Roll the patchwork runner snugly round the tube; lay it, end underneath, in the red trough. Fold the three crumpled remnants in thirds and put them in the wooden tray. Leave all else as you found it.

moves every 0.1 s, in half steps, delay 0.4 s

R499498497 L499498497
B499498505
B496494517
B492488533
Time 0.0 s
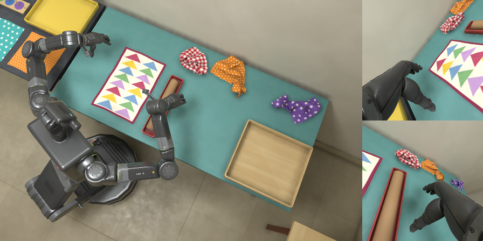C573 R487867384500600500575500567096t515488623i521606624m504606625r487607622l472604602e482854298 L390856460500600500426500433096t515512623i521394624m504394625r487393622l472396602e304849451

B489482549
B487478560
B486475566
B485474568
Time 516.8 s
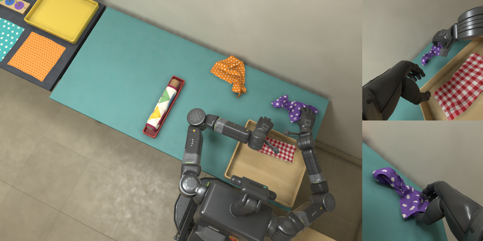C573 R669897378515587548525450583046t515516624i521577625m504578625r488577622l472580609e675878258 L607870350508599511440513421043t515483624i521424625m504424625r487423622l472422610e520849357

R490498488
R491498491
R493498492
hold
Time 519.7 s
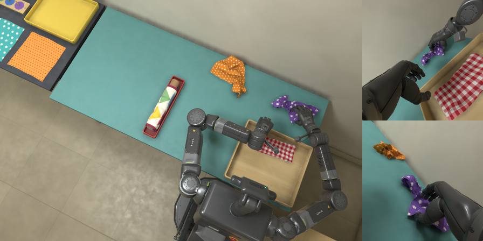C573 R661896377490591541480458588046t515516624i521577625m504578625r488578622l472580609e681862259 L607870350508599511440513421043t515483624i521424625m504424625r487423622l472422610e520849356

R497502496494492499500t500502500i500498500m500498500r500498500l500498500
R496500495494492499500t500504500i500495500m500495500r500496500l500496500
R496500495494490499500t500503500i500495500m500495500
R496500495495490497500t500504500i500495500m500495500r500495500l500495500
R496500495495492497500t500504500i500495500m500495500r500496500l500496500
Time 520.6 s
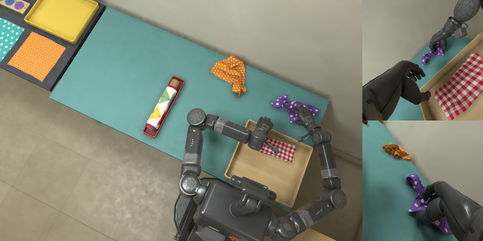C573 R661898376489593535471463588032t515523624i521570625m504571625r488569622l472571609e680862261 L607870350508599511440513421043t515483624i521424625m504424625r487423622l472422610e520849356

R499502493494494499500t500504500i500495500m500495500r500495500l500495500
R498500495496494498500t500504500i500495500m500495500r500495500l500495500
R498500495498496499500t500504500i500495500m500495500r500495500l500495500
R499500493498498499500t500504500i500495500m500495500r500495500l500495500
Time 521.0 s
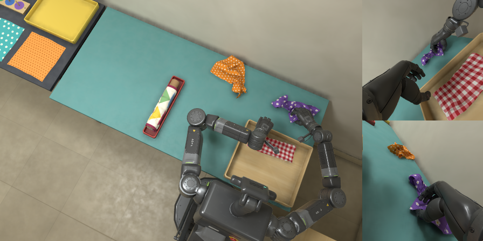C573 R661898375488594531466466588022t515528624i521563625m504565625r488563622l472565609e680862262 L607870350508599511440513421043t515483624i521424625m504424625r487423622l472422610e520849356

R502500492t499505500i500495500m500495500r500495500l501495500
Rt499505500i500495500m500495500r500495500l501495500
Rt500505500i500494500m500495500r500495500l500495500
Rt500505500i500494499m500495500r500494500l500495500
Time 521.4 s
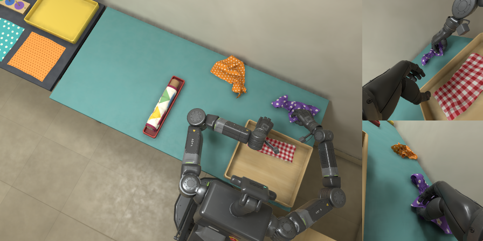C573 R661899374488595528463469588011t516532624i521557625m504558625r488557622l472559609e679862263 L607870350508599511440513421043t515483624i521424625m504424625r487423622l472422610e520849356

Rt500505500i500495499m500494500l500495500
Rt500506500
Rt500508499
Rt501508497i499495498m501497498
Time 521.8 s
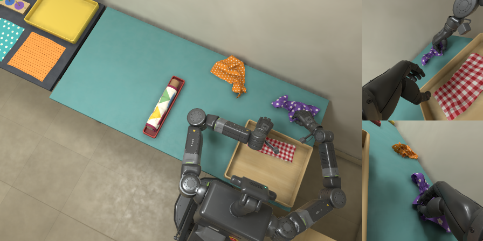C573 R662899373488595528463469588000t515538625i521551626m504552626r488551622l472553609e680862262 L607870350508599511440513421043t515483624i521424625m504424625r487423622l472422610e520849356

Rt502513496i499492497m501495498
Rt502517494i498490496m501494497
hold
hold
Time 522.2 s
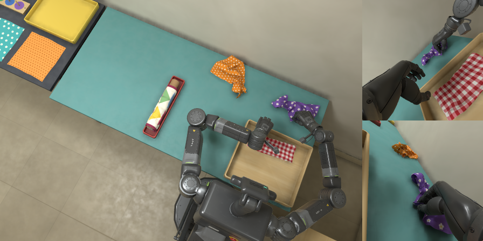C573 R662899374488595528463470588000t514538626i522551626m503549627r488547622l472549609e680862262 L607870350508599511440513421043t515483624i521424625m504424625r487423622l472422610e520849356

R494482499502500501500 L491492500499500497500
R492462498503502504500 L486488501498500495500
R489438499502502508500 L478482504497500489500
R488426498503504511500e509470500 L473478504496502486500m500499500
R484418500503504511500 L470476505496502486500
R482416499504506509500 L472478505496502486500
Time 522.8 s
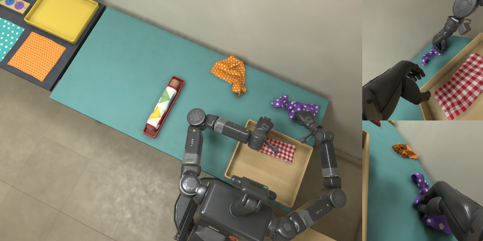C573 R661899374488595528463469588000t513538626i521549625m504548626r488547622l473549609e680862262 L607870350508599511440513421043t515483624i521424625m504424625r487423622l472422610e519849357

R479416500503508511500 L475478505495502484500
R480416499505508512500 L475478505495502484500
R479416500505508512500 L476480503495502484500
R479418500506508510500 L476480503497502485500r500499500l500499500
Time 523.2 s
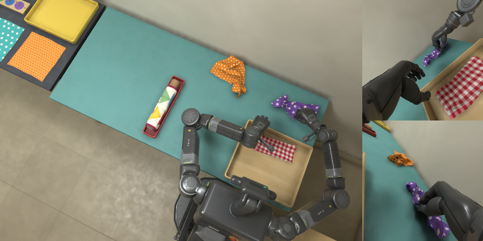C573 R659885374482594531467465588000t513538626i521549625m504548626r488547622l473549609e682857261 L603866350516598508441516421044t515483624i521424625m504424625r487423622l472422610e512850357

R477418501503508511500e502466505 L478480504497502485500
R478418499503508511500e502464505 L478480504497502485500
R479416500504508509500e500464509 L477480506495500484500
R479418500506508510500e498470508 L477478506495500484500
